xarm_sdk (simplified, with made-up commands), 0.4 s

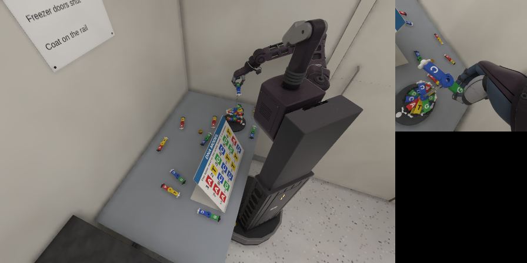R 450 -55 1071, 0 0 -100, 45 90 0, 14, tips 11 24 105, 20 51 105, 5 51 105, -8 36 47, -18 35 43. Base. Camera -351 510 1752, 62 -22 -76, -38 -92 -5
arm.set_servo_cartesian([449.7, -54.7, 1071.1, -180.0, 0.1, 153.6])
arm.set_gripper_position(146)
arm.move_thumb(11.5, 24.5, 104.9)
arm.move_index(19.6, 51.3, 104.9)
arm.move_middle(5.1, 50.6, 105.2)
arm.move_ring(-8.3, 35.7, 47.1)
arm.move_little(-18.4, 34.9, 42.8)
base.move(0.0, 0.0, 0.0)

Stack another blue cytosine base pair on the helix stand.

arm.set_servo_cartesian([449.8, -54.6, 1054.1, -180.0, 0.1, 153.5])
arm.set_gripper_position(0)
arm.move_thumb(13.1, 44.5, 98.6)
arm.move_index(18.5, 43.7, 102.3)
arm.move_middle(4.5, 38.7, 99.3)
arm.move_ring(-8.4, 34.9, 47.6)
arm.move_little(-18.1, 34.9, 42.8)
